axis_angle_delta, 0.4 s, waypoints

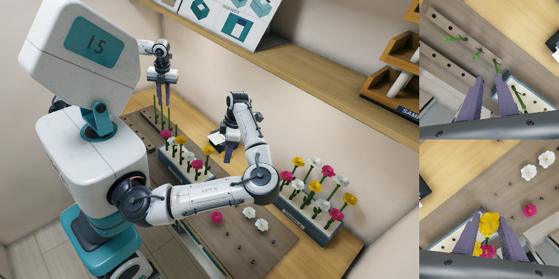R 451 -189 241, 0 0 -100, -74 -67 0, 35. L 457 234 254, 0 -1 -100, 67 -74 1, 24. Base. Camera -105 -582 945, 55 49 -68, 72 -69 9

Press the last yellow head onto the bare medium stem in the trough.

right position: 0.0 7.1 3.8; gripper: 2.9
left position: 1.6 9.1 0.0; rotation: 1.00 -0.05 0.05 0.3; gripper: 2.4
base: 0.0 0.0 0.0
